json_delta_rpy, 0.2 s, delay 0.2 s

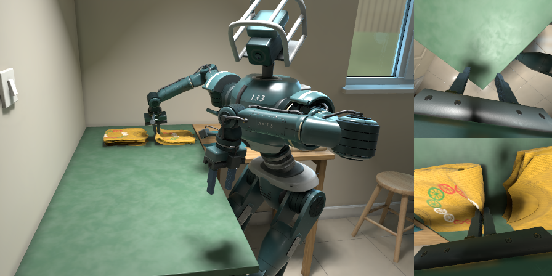R 108 -701 42, -21 -29 -93, 92 -38 -9, 5. L 349 179 173, 9 -8 -99, -99 -5 -9, 54. Base. Camera 876 868 616, -54 -78 -33, -83 56 3

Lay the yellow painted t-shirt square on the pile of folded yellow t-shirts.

{"right": {"position": {"x": 0.7, "y": -0.3, "z": 11.3}, "grip": 0.04}}
